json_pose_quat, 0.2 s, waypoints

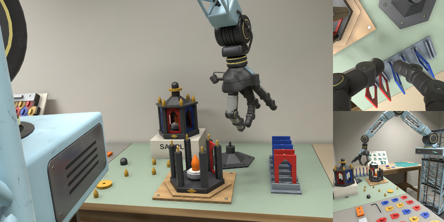R 771 -357 174, 9 -9 -99, 75 -65 13, 12, tips 0 -19 175, 30 124 157, 0 17 178, -30 124 158. Camera -205 -253 423, 97 13 -20, 12 -99 -8
{"arm": {"position": [0.771, -0.357, 0.174], "rotation": [0.060, 0.907, 0.416, 0.024], "gripper": 0.012, "thumb": [0.000, -0.019, 0.175], "index": [0.030, 0.124, 0.157], "middle": [0.000, 0.017, 0.178], "ring": [-0.030, 0.124, 0.158]}}

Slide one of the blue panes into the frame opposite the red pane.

{"arm": {"position": [0.788, -0.392, 0.167], "rotation": [0.057, 0.870, 0.489, 0.030], "ring": [-0.030, 0.125, 0.157]}}
